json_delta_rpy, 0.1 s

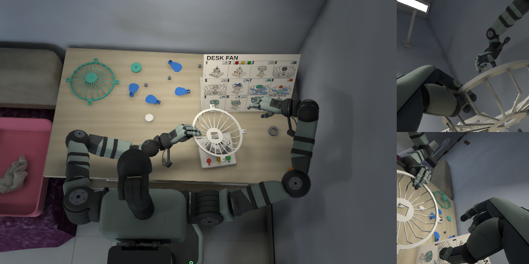R 436 -393 350, 13 36 -92, 33 86 38, 35, tips 12 7 105, 13 72 105, 5 37 63, -9 33 56. L 384 -181 248, 25 -93 -29, -24 23 -94, 0, tips 13 -44 100, 20 -38 104, 4 -31 100, -8 -36 47. Base. Camera -136 -117 1580, 37 -4 -93, 1 -100 5

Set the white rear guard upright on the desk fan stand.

{"right": {"position": {"x": 0.0, "y": 0.3, "z": 0.1}}, "left": {"position": {"x": -0.3, "y": -1.9, "z": -0.7}, "rotation": {"roll": -0.3, "pitch": -0.1, "yaw": 0.0}}}
